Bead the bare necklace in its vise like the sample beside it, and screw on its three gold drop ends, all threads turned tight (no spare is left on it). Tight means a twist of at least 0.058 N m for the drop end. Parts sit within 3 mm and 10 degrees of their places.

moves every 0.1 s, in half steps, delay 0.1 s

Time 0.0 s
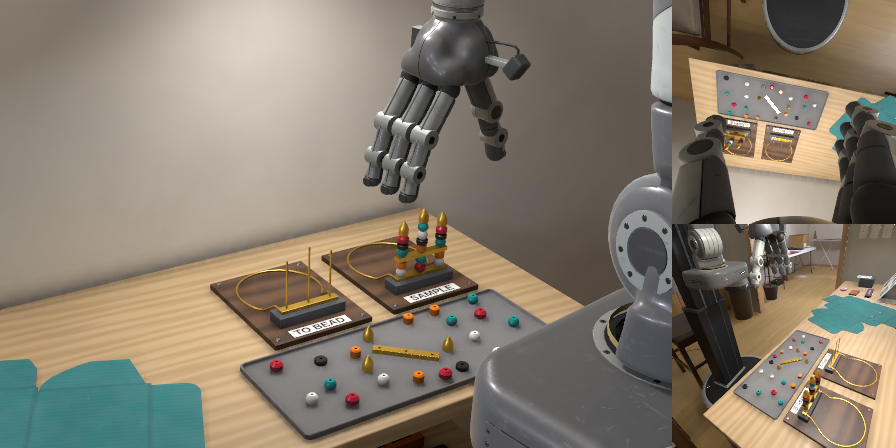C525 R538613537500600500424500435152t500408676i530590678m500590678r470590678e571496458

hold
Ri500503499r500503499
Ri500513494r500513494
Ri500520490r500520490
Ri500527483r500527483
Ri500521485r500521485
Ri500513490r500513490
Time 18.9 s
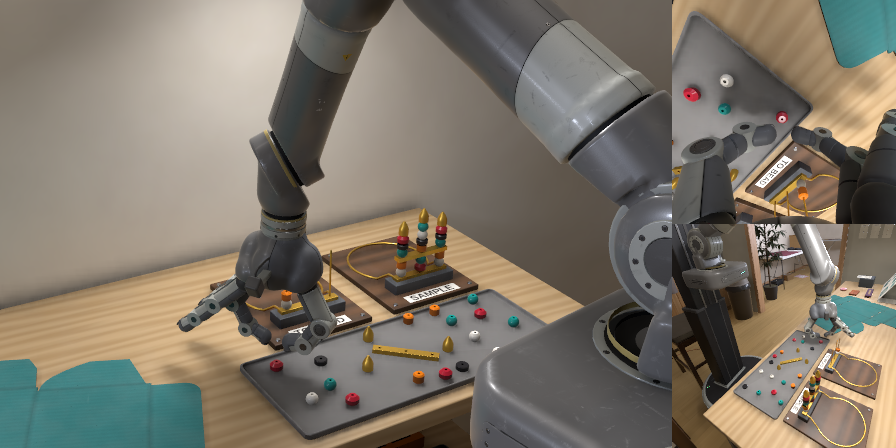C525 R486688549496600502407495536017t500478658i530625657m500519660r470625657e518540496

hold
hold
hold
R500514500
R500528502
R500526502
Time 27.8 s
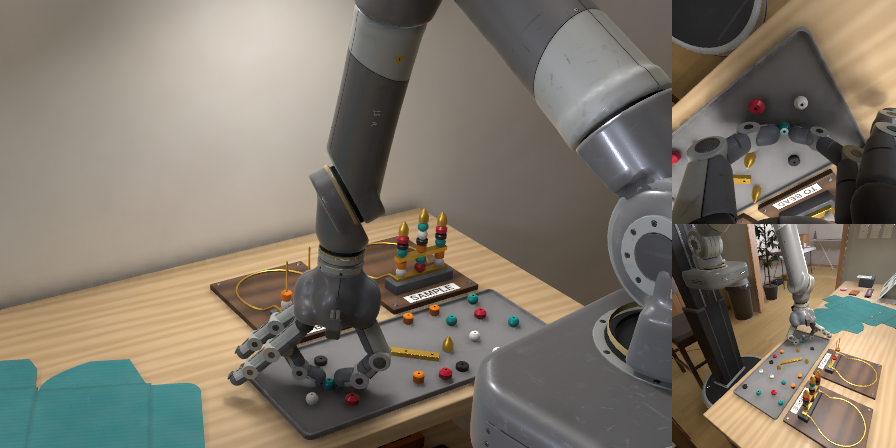C525 R505695539495600501401495511010t500483658i530621660m500516661r470624657e529536502

Ri500501499r500495504
Ri500500499r500494505
Rt500500499i500500499m500498499r500494505
R500494500
R500484500e497490488
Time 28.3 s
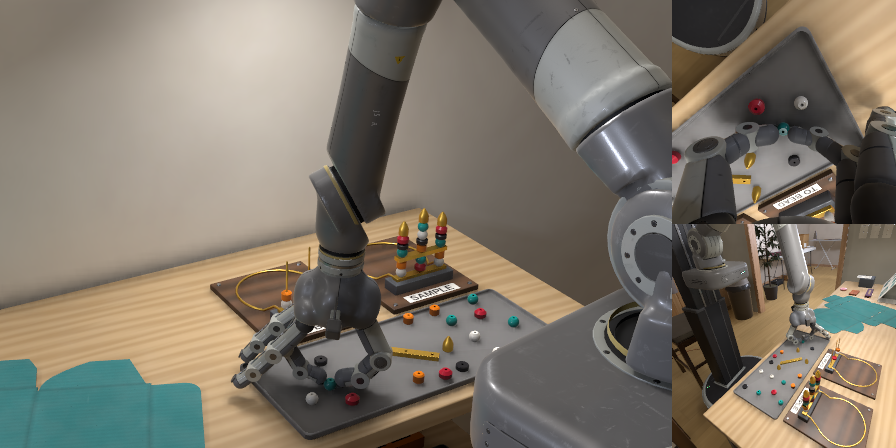C525 R505694539495600501401495511010t500481658i530615665m500515660r470618663e529536502

R499470512500504500500
R494456532500510500500t500502499i500505496r500498501
R490444557500514500500
R487436575500520500500
R483432585500526500500
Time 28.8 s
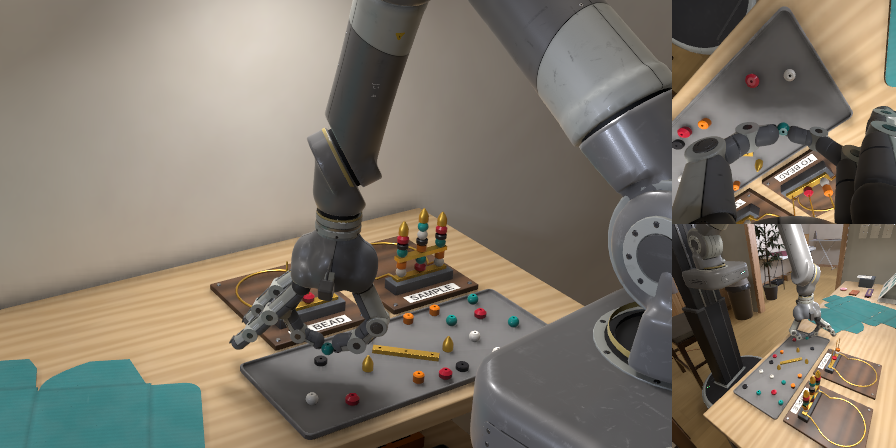C525 R503681550495600502402495521010t500482658i530617664m500515660r470615664e529531498

R482432589498528500500
R482436591500528500500
R484438591500528500500
R485444585500524500500
R487456577500518500500
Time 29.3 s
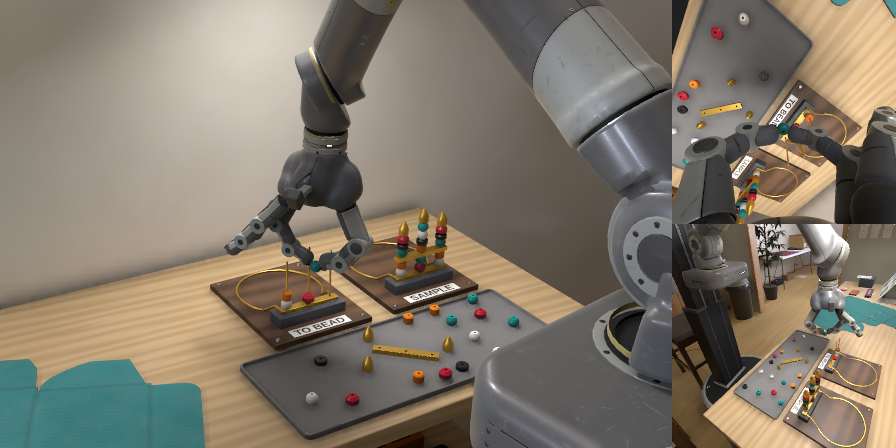C525 R498663575495600502411495546010t500482658i530617664m500515660r470615664e529534500

R488472561502512500500
R492488539502506500500
R495496518500504500500
R498500506
hold
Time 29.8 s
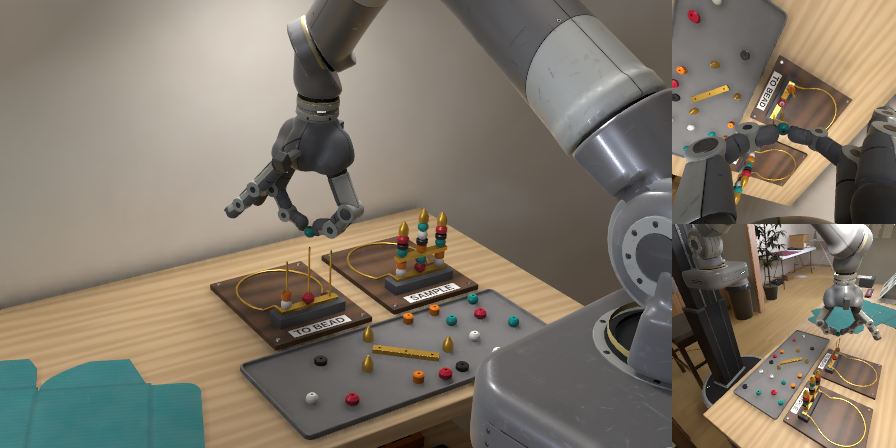C525 R496660585496600502415495552010t500482658i530617664m500515660r470615664e528539504

hold
R500500500
R500506500t500502499i500501499m500497499r500499501
R500518500r500497503
R500524500i500499500r500495504
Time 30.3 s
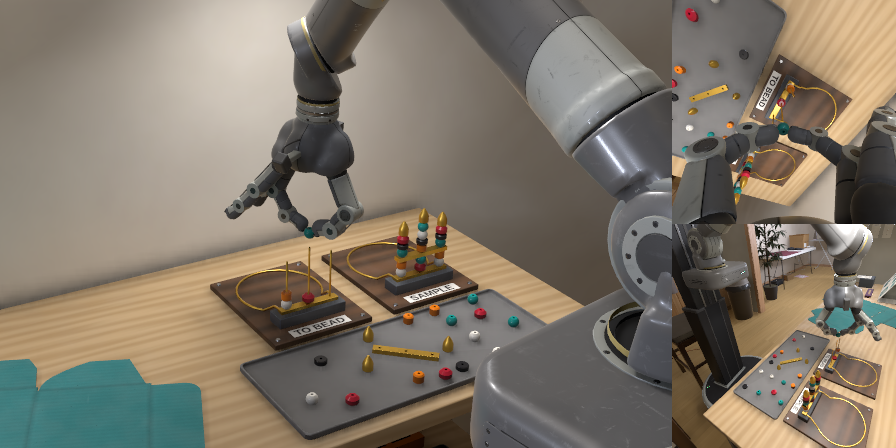C525 R496661585496600502415495552010t500482658i530616665m500515660r470614665e528540504

R500522500t500503499r500495503
R502522500i500501499
R502524500r500498501e492512502
R500530500e490516505
R498536500e492520506
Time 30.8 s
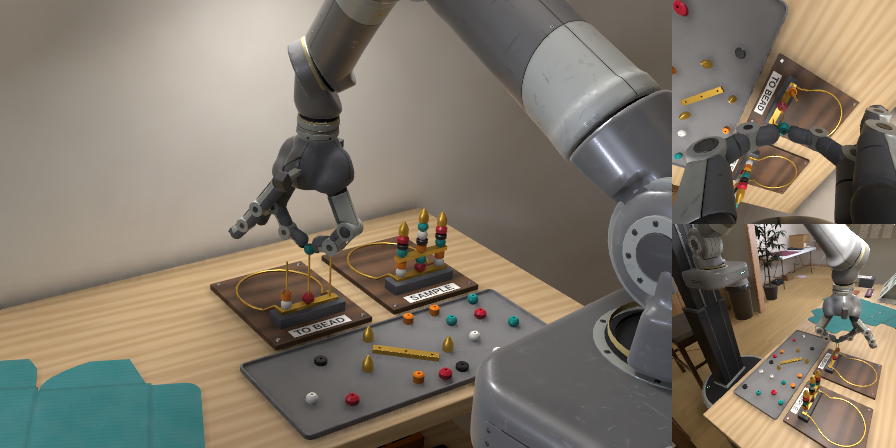C525 R496668585496600502415495552010t500482658i530611668m500515661r470609669e526544506

R500540500
R500540500
R500544500
R500546502
R502538500m500497499r500499501
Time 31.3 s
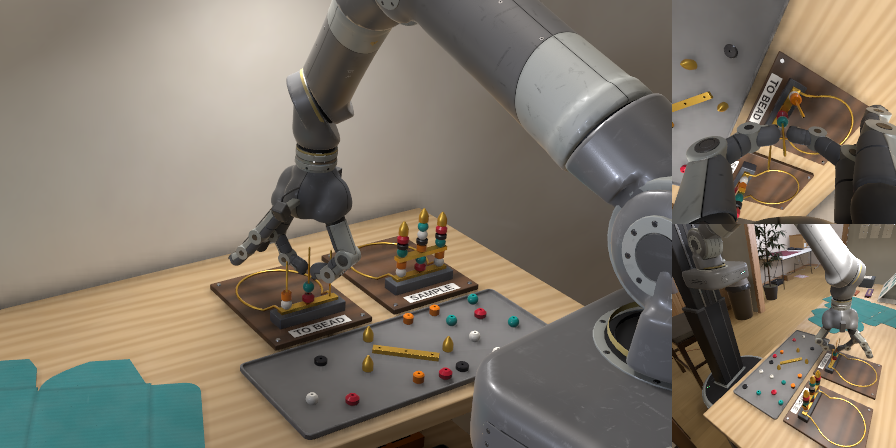C525 R496681585496600502415495552005t500484657i530611668m500512659r470609669e524551510

R500522500t500501500
R500508498t500504501i500514489m500496501r500516488
Rt500500501i500513489m500498500r500515489
R500502500i500507494m500497499r500506496
Rt500500499i500500499m500497498r500495504
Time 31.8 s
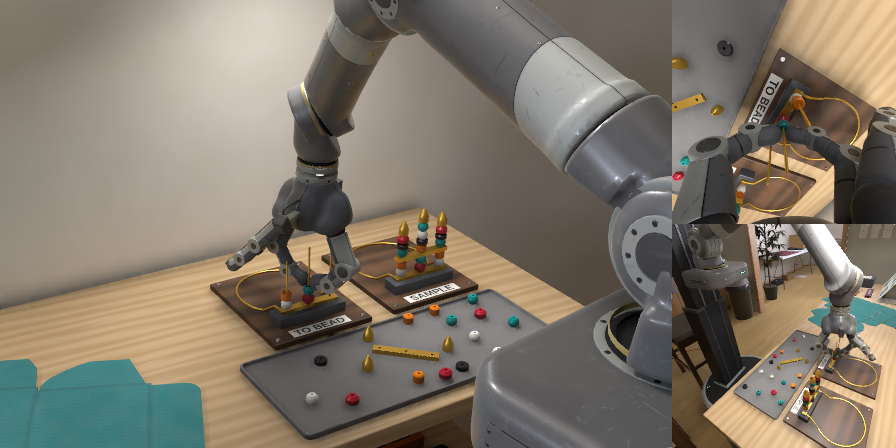C525 R496683585496600503415495552005t500484657i530618663m500512660r470621660e524552510

R500502500i500499501r500494505
Ri500500499r500496503
Rt500502500i500501499r500497502
hold
Ri500494504r500497502
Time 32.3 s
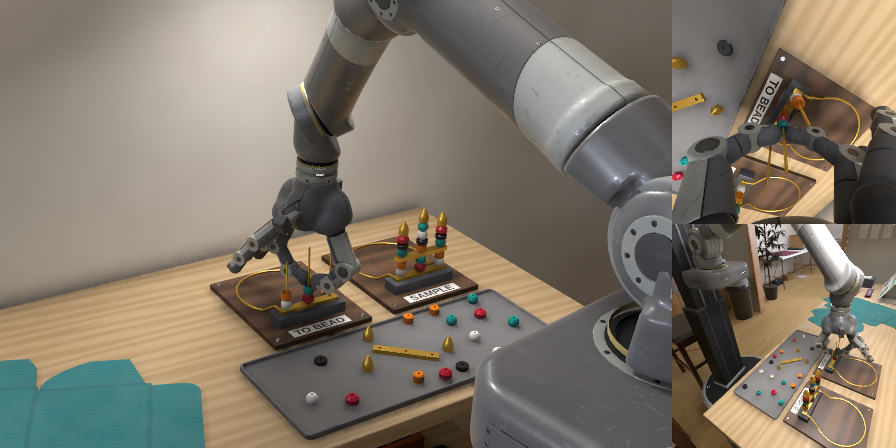C525 R496683585496600502415495552002t500485657i530616664m500510659r470614666e524553510

Ri500495503r500497502
R498500500t500500499i500499500m500499500r500499500
R498498500t500499500i500504497m500501500r500502499
R498488500t500498500m500502500
R500474500t500496500m500504500
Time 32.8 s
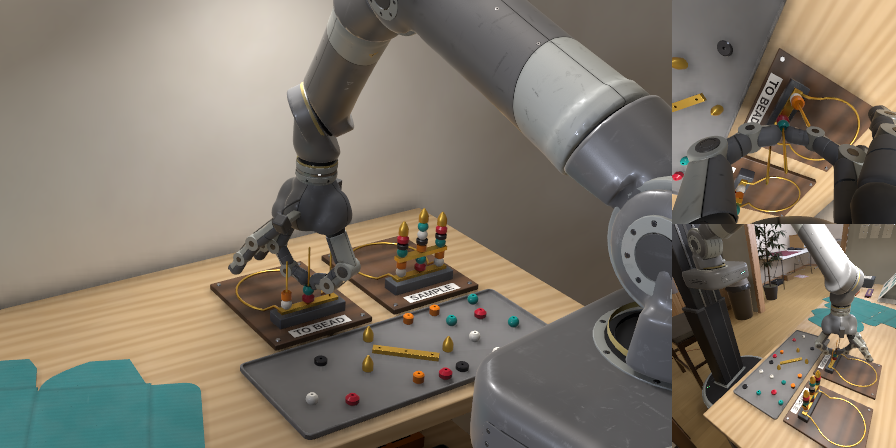C525 R496682585496600502415495552004t500484657i530614665m500511659r470614666e524552510

R502446500t500495500i500505497m500507500r500503497
R502422500t500496501i500507495m500506501r500506495
R500406494500506500500i500506495r500508493
R501406484500516500500i500504496m500502501r500507494
R503434454500528500500i500505496r500505496
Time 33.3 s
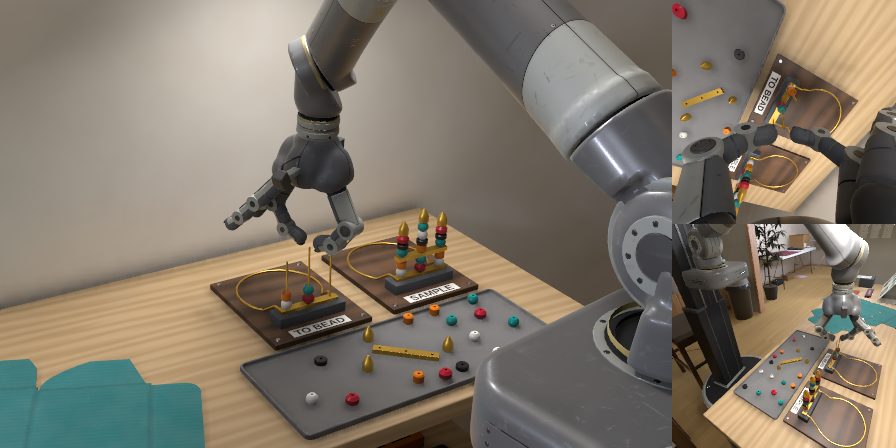C525 R496661584495600503418494557015t500479658i530620661m500518660r470622660e527538503

R503470420498538498500i500505496
R504508400498548498500i500504496r500501499
R505534391500558498500e468470430
R507552389500564500500i500502498e460486432
R505560393500566500500i500504496r500503497
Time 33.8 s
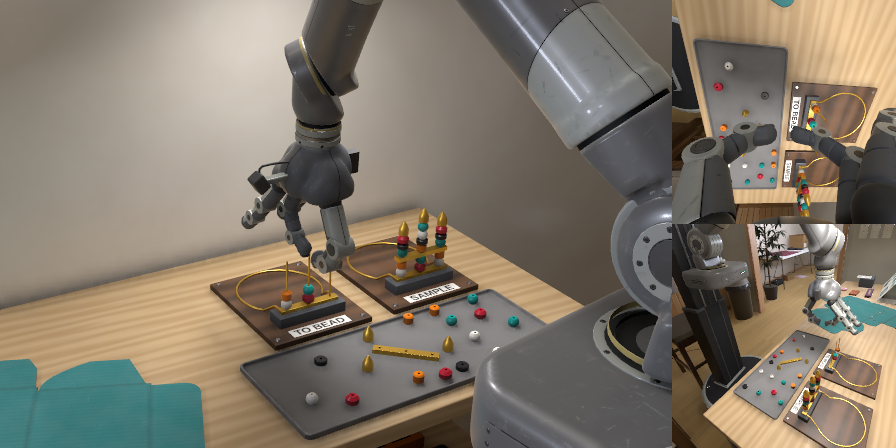C525 R497664557497600505455494589016t500479658i530621660m500518660r470622660e521527484

R506570399498564498500
R506576405498560498500
R505576420500552500500i500503497
R504570434500542500500
R503556458500526500500
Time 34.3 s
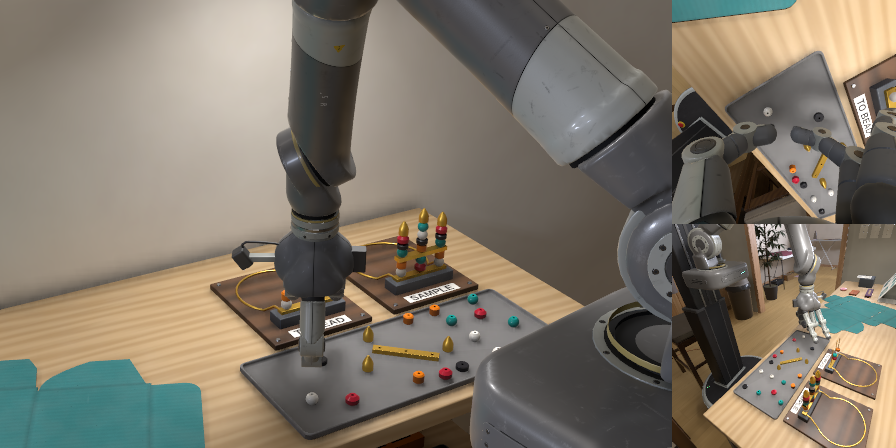C525 R499684533500600505508495600016t500479658i530621660m500518660r470622660e510533475

R501540480500514500500i500503497
R500520494
hold
Ri500503497
hold
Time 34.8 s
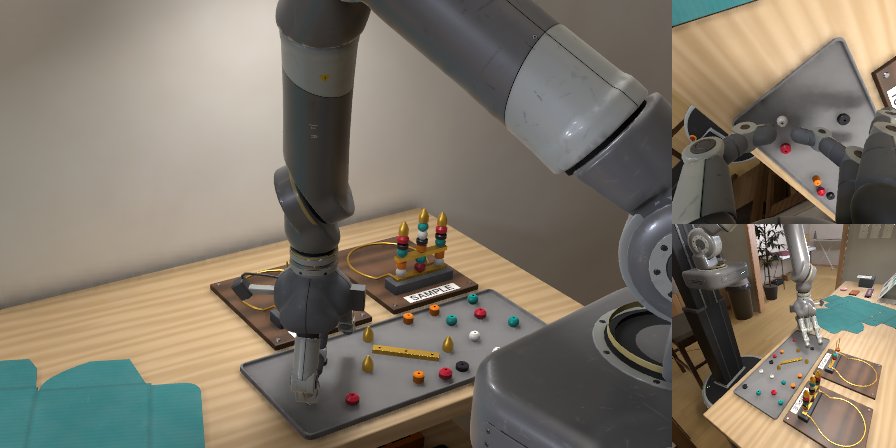C525 R499689530501600505514494599016t500479658i530619662m500518660r470622660e508536475

R500500500i500503497
R500512500i500503497
R500524500i500503497
R500524500i500503497
R502518500i500503497
R500512500i500504496
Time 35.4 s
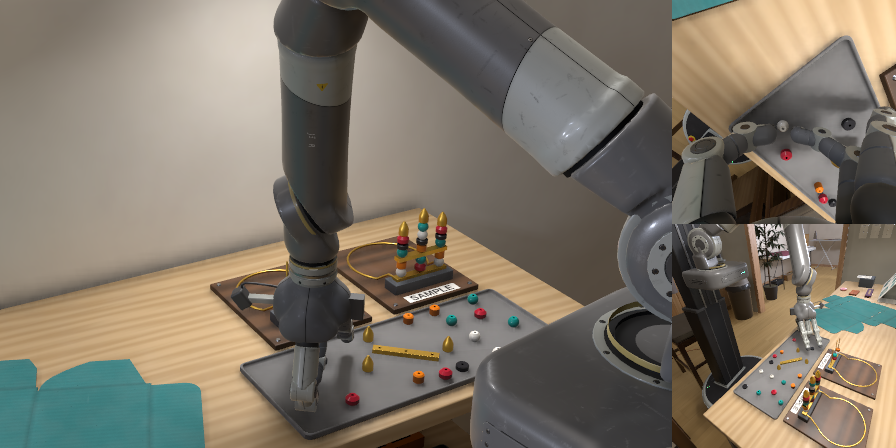C525 R499694530501600505513495599016t500479658i530616664m500518660r470622660e507539478

R500508500
Ri500506495
hold
hold
Rt500505500i500508493m500495500r500503497
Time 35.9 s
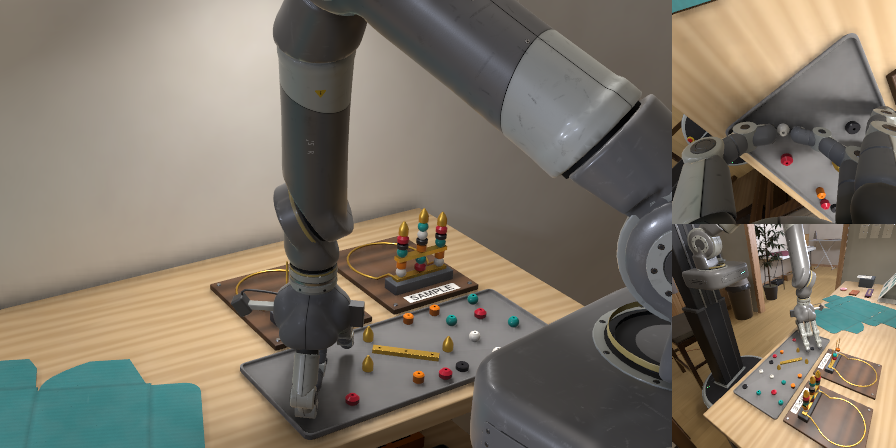C525 R499695530501600505514495599016t500479658i530618663m500518660r470622659e506540479

Ri500507494
Rt500505500m500495500
Rt500504500m500495500r500503497
Rt500499499i500501499m500499499
Rt500500499i500498502m500498499r500501499
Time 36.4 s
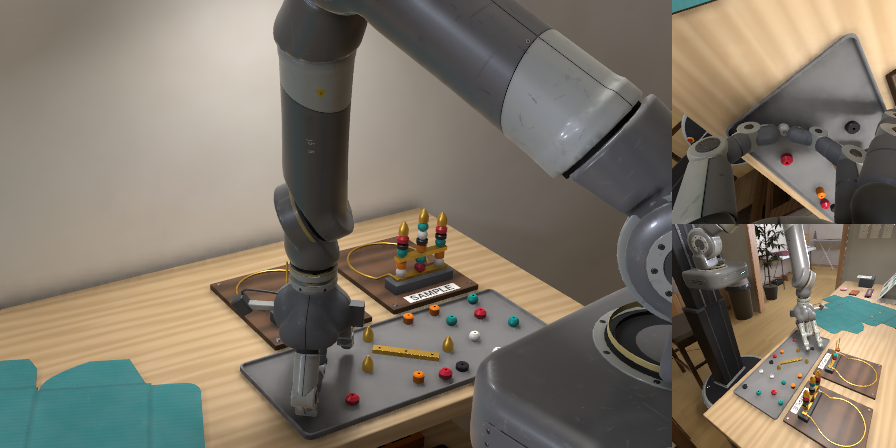C525 R499695530501600505514494599008t500483659i530624657m500514661r470621660e506540478

Ri500497503m500498498r500500499
Rt500502499i500496503m500497499r500500499
R500494500r500501499
R500484500i500497502
R500464502i500496503
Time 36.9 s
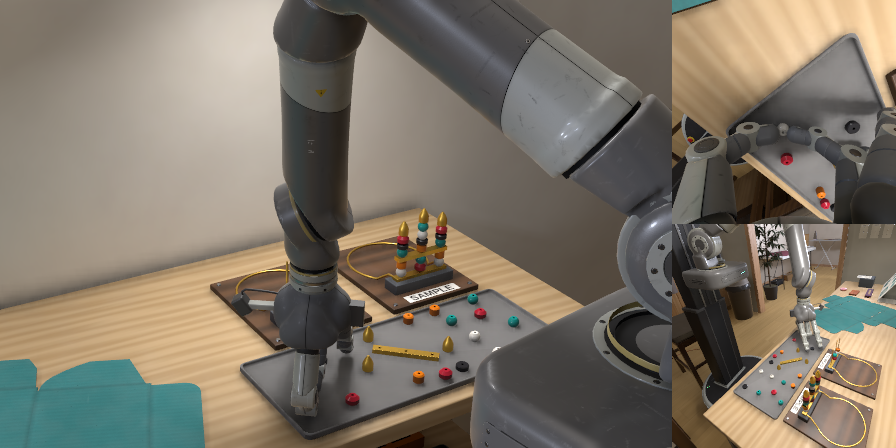C525 R499694530501600505514495599008t500482658i530620661m500514660r470616664e507539478

R500438504500498500500
R501420518500490500500
R503414546500478500500
R507420576498472500500e529472510
R510434596498472498500e524492533
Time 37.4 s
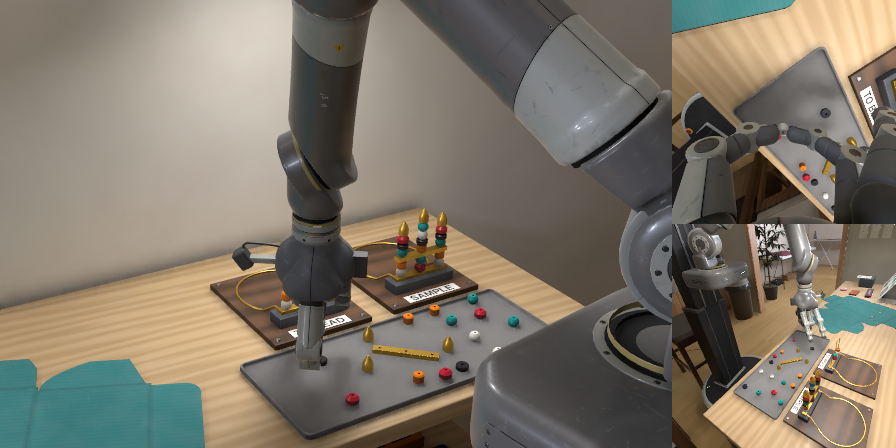C525 R499675538500600506502494600008t500482658i530616664m500514660r470616664e514528474

R509450606500478498500e521506549
R509462612500488500500e515520555
R509472616
R509480616
R509488612
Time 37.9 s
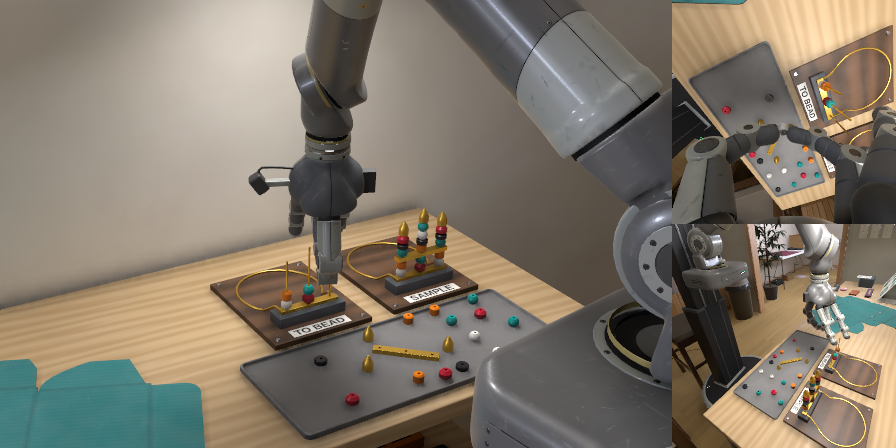C525 R502663568500600505488495599008t500482658i530616664m500514660r470616664e518534490

R508496600
R507504580
R503508550
R502510526
hold
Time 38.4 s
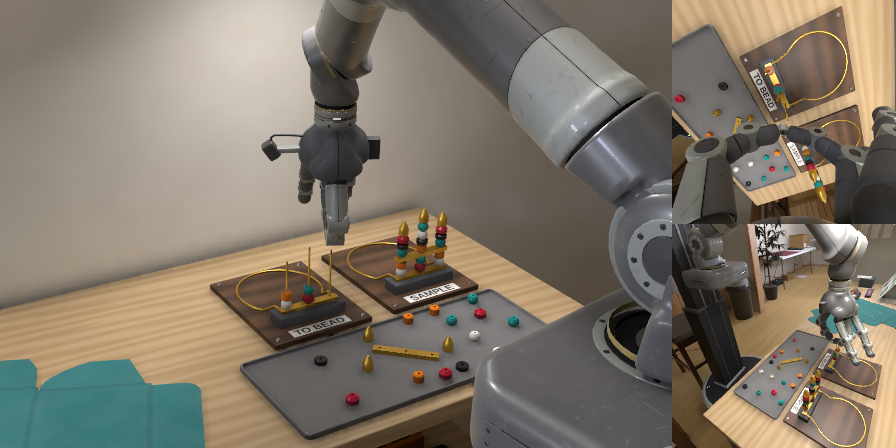C525 R504663589500600504489496599008t500482658i530616664m500514660r470616664e521545502

hold
hold
hold
R500510500
R500520502t500503499i500497502m500496498r500502498
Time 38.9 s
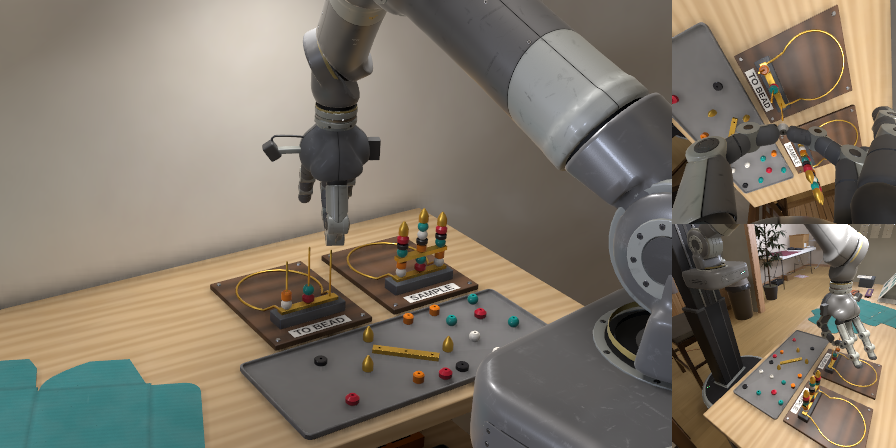C525 R504664590499600505489495599008t500482658i530616664m500514660r470616664e520546502

R500524502i500493505m500495498r500499500
R500520500i500492505r500499501
R500522498t500503498i500492505r500500499
R500528500i500494504r500501499
R500534500
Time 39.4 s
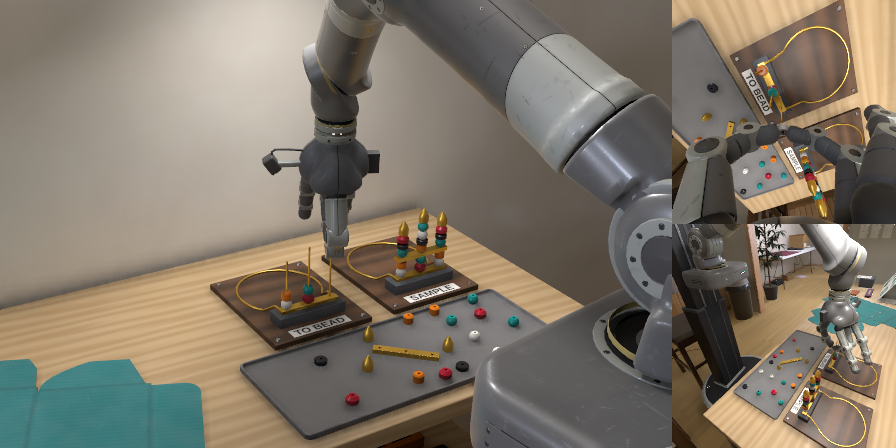C525 R504670590499600505489495599008t500482658i530607670m500513660r470612667e520549504

R500536500i500497502m500495497r500494504
R500540500
R500542500
R500546500
R500544500i500499500r500498501
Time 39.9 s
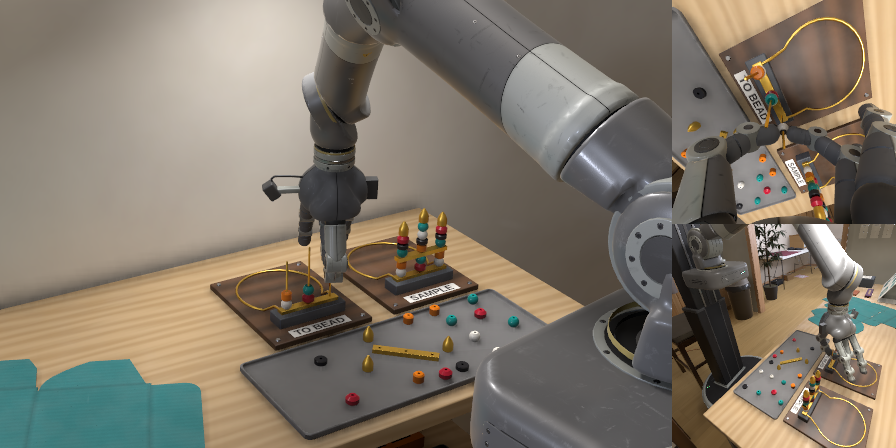C525 R504681590500600505488495599008t500482658i530604672m500513660r470607670e519556508

R500532500
R500514500
R502504500r500498501
hold
R500500500
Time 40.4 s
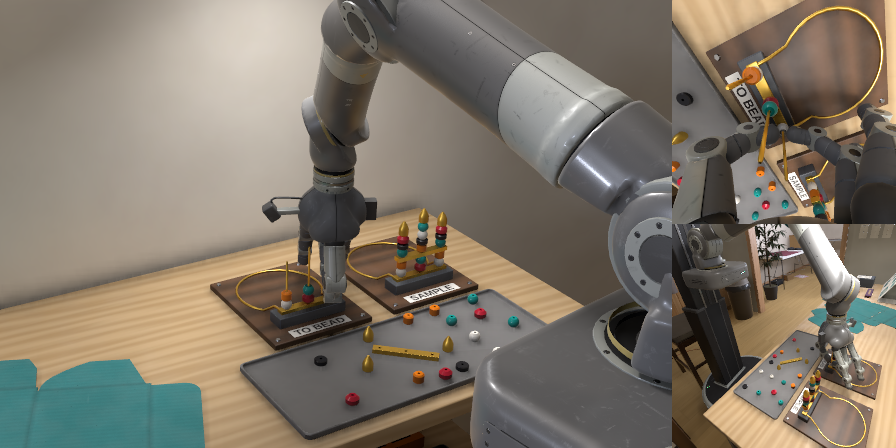C525 R504687590499600505489495599008t500482658i530603672m500513660r470604672e519559509

hold
Rt500502499m500496498r500499500
Rt500501499m500499499
R500496500t500499500m500501500r500501500
R500484500t500498500m500502500e496494494
R500470500t500496500m500504500e495484488
R500444498t500497500i500510494m500505500r500509494
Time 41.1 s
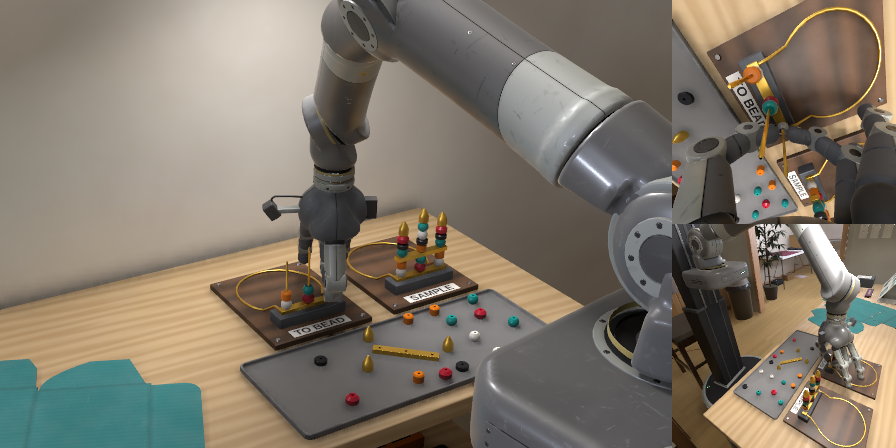C525 R504685590499600505489495599010t500481658i530603672m500515660r470605672e518557507

R500422500i500516490r500513491
R502418498i500516489m500502500r500513490
R505428492500502500500i500511491r500511491
R518454473498508500500i500507494r500508494
R537484450498514498500r500505496
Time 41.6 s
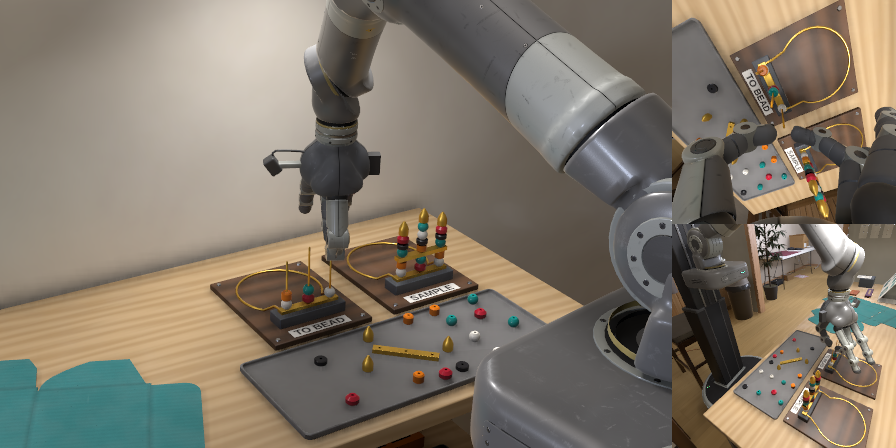C525 R505666589499600506490494599017t500479658i530621660m500519660r470620660e520543501

R551512427500522498500i500503498r500502498
R559530414500528500500r500501499
R562542408498532500500t500501500e496472466
R562548410498534500500
R561552412500534498500
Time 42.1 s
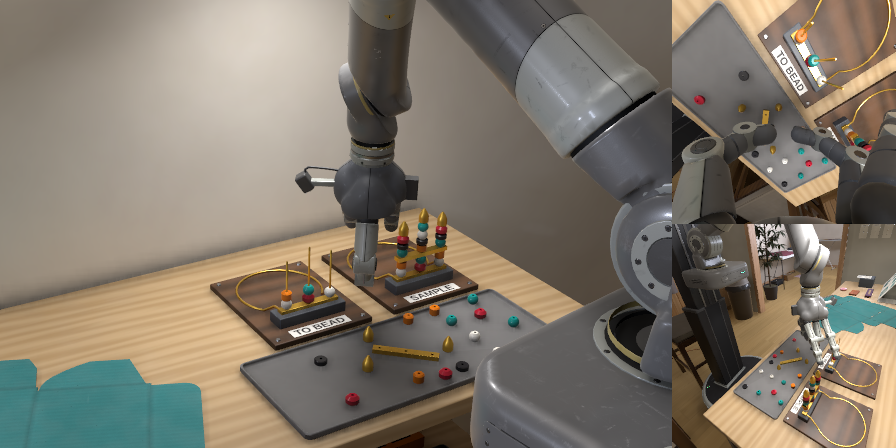C525 R520672567500600505515495599017t500479658i530625657m500519660r470625657e521533492

R559556414500532498500
R551554427498526500500
R542550439498520500500
R530538460500514498500
R515526477500508498500
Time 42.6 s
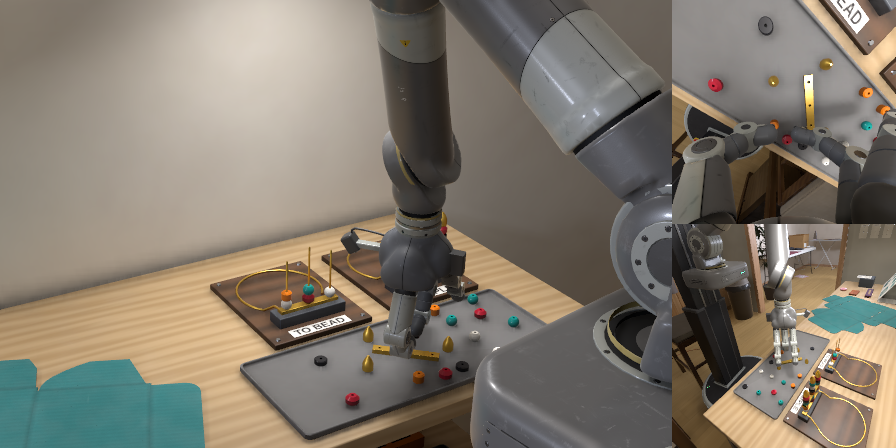C525 R534687546502600505540495592016t500480658i530625657m500519660r470625657e522533493

R505512490
hold
R500500502
hold
hold
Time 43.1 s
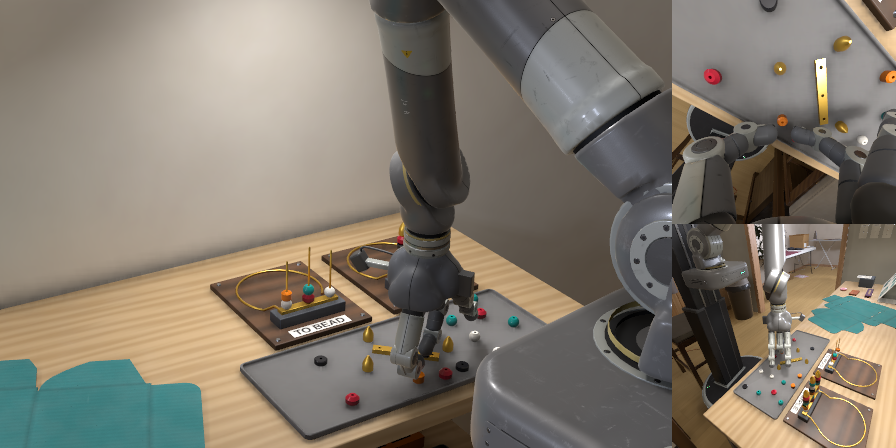C525 R535689545503600505542494591016t500480658i530625657m500519660r470625657e522534494

hold
R500512500
R500524500
R500524500
R500518500
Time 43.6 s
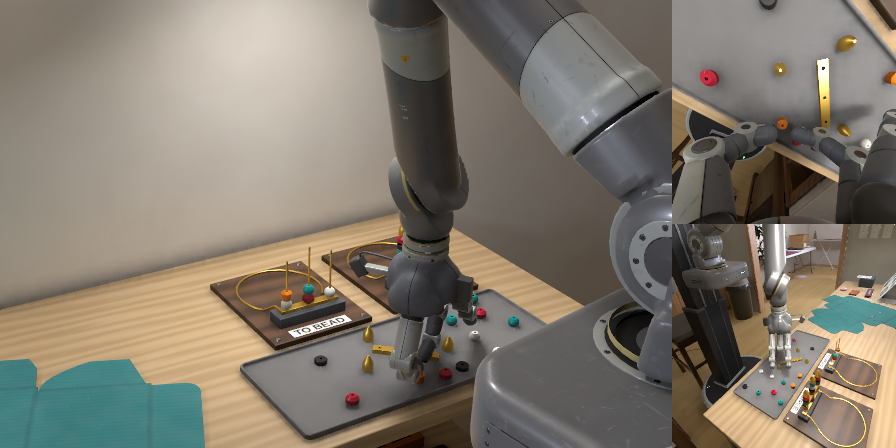C525 R535692545503600505542494591016t500480658i530625657m500519660r470625657e522536497

R500510500
R500506500
hold
hold
hold
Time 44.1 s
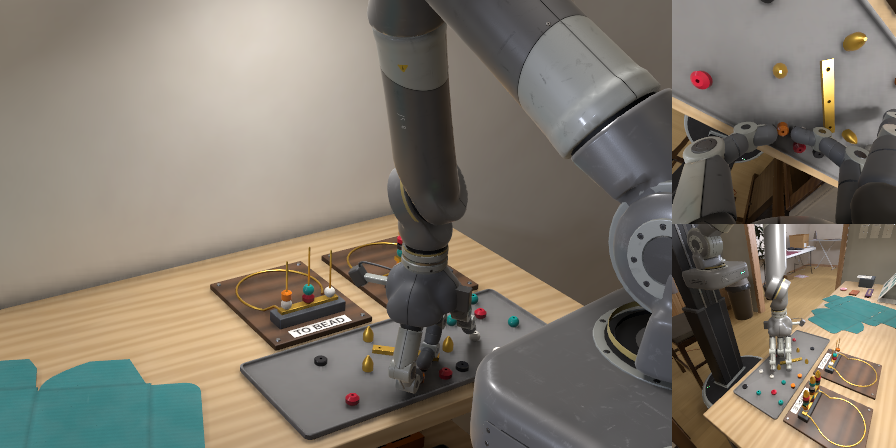C525 R535694545503600505542494591016t500480658i530625657m500519660r470625657e523537498

Rt500505500m500495500
hold
Rm500495500
Rt500504500m500495500
Rt500500499i500499501m500498499r500498501
Ri500497502m500498498r500495504
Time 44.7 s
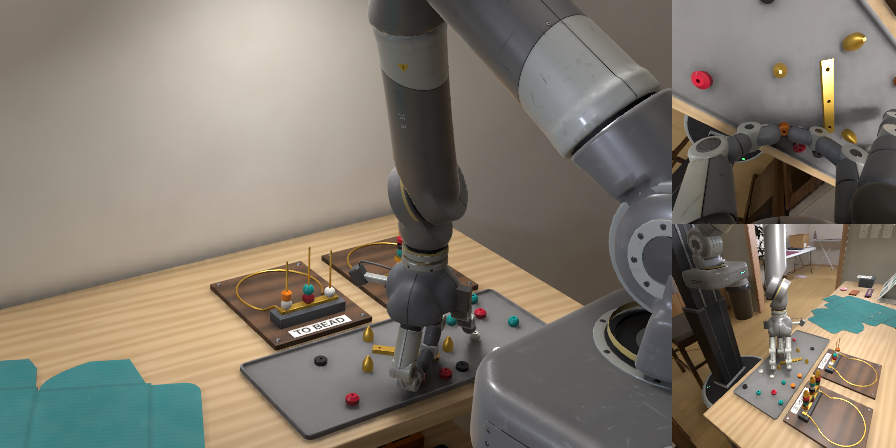C525 R535694545503600505542494591008t500483659i530625657m500515661r470624657e523537498

Ri500496503r500495505
Ri500496503r500497503
R500494500i500495504r500495504
R498482502t500501499i500495504r500499501
R491468515500494500500
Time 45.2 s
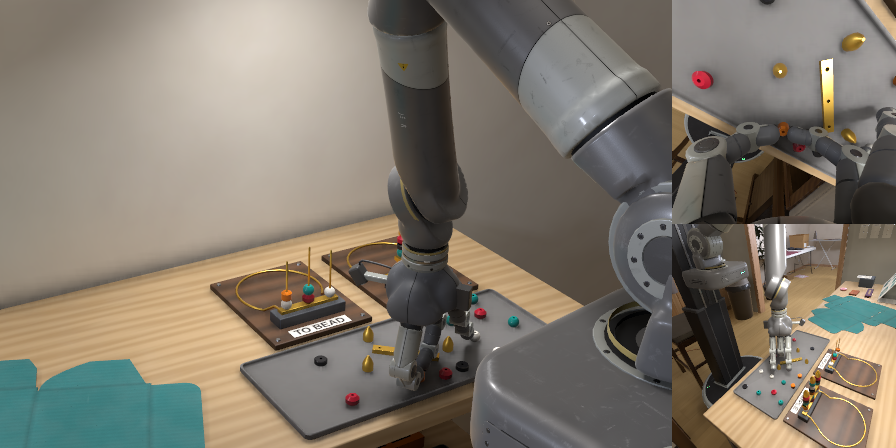C525 R535693545503600505542494591009t500482658i530618663m500514660r470615666e522536497

R476458534500488500500
R461448557500482500500
R449442573500476500500
R443440582498470500500e490506495
R441442586498466500500e492512504
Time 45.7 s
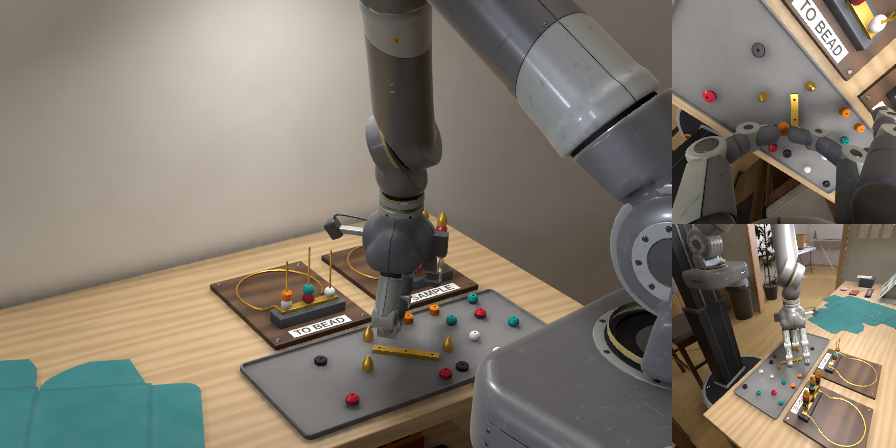C525 R524678561501600505523495597009t500482658i530616664m500514660r470620662e520535493

R439444588500464500500
R439446588502466500500
R443452584502472500500
R449460575500478502500
R460474559500484502500
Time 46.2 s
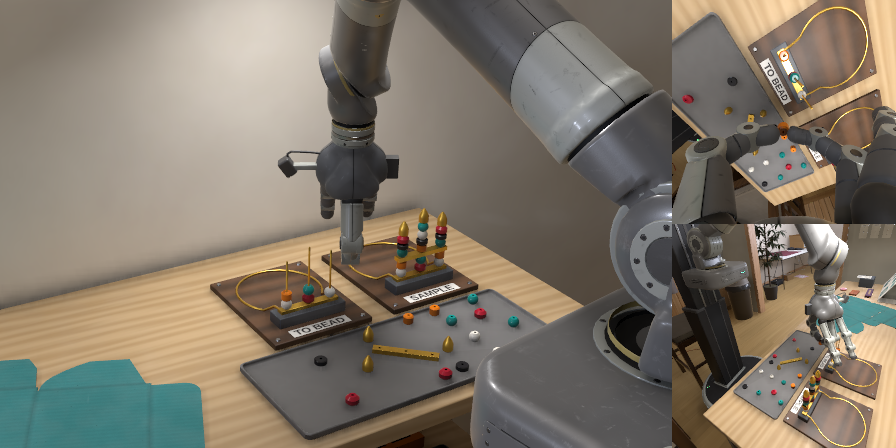C525 R508664584500600505494495600009t500482658i530616664m500514660r470620662e520541499

R474490540500490502500
R485500519502494502500
hold
R500500500
hold
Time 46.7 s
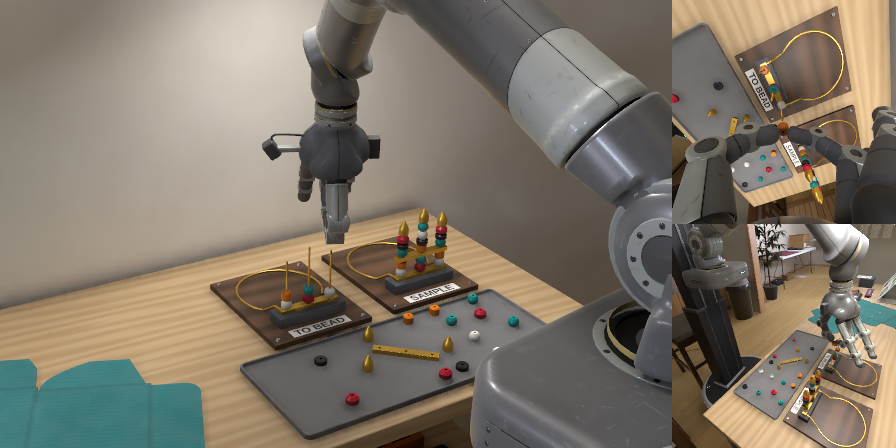C525 R504663590499600505488495599009t500482658i530616664m500514660r470620662e521545502

hold
R500512500t500502499i500498501m500498499r500499501
R500522500i500497502r500498501
R500524500i500497502m500497499r500498502
R500522502i500497502
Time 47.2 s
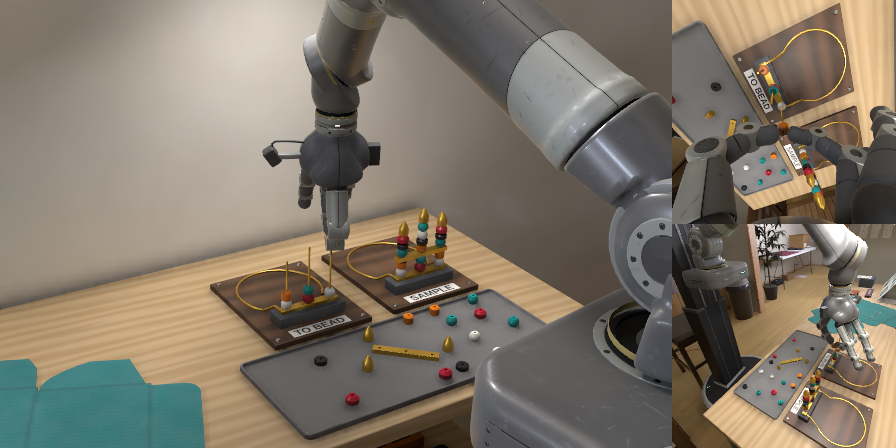C525 R504667590499600505488495599009t500482658i530613666m500514660r470617663e520547503

R500534500r500496503
R500550498r500498502
R500564500
R500566500500500500500i500499501r500499501
R500544500r500500499
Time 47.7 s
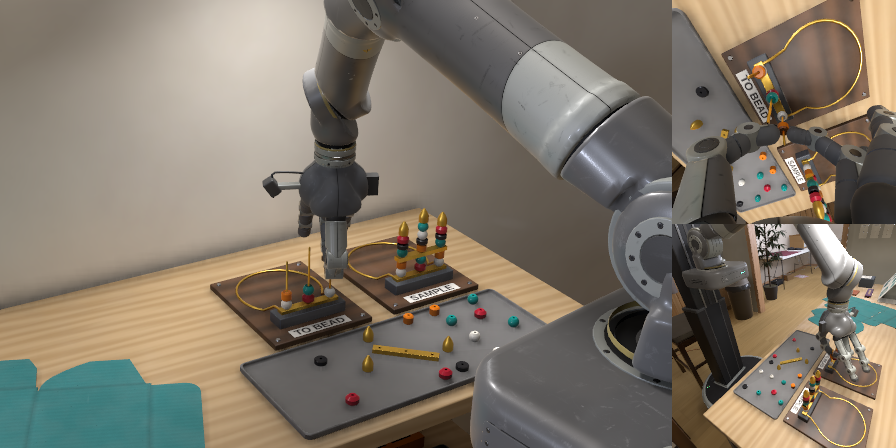C525 R504681590499600505488495599008t500483658i530611667m500514660r470616665e519555507

R500518500r500501499
R500504500m500497499
hold
hold
hold
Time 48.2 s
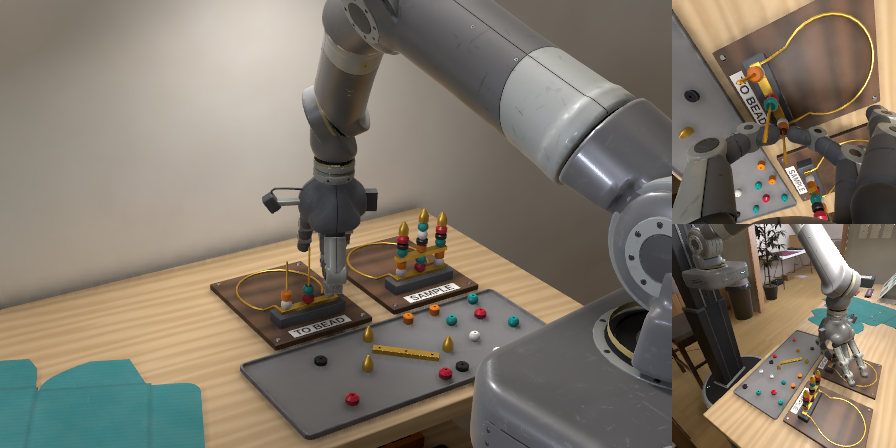C525 R504683590499600505488495599008t500483658i530611668m500514660r470613667e519556508

hold
Rm500499499r500502499
R500496500t500500499m500499500r500501500
R500484500t500498500m500502500
R502470500t500497500m500503500e495486488
R502448500i500503498m500504500r500502498e499472482
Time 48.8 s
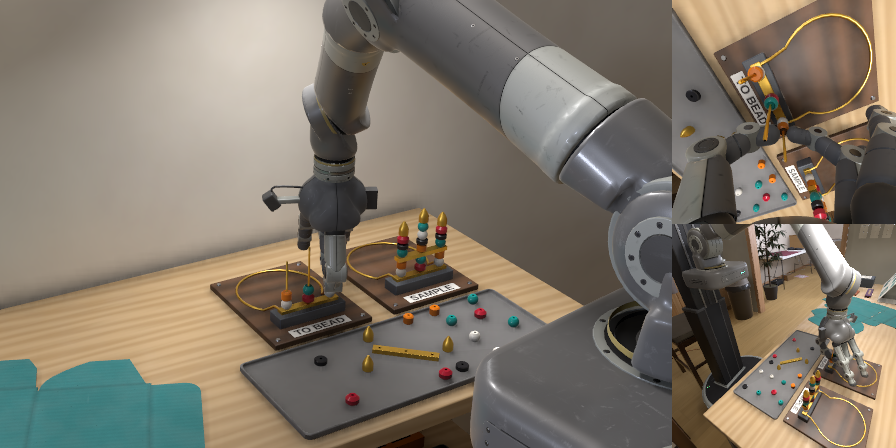C525 R504681590499600505488495599009t500482657i530611668m500514660r470613667e519554507

R500426498500496500500i500508494r500507494
R506408494500470500500i500511492r500510492
R515408485500442500500i500509493
R530434470500422500500i500506495r500509493
R543466457500410500500r500505495
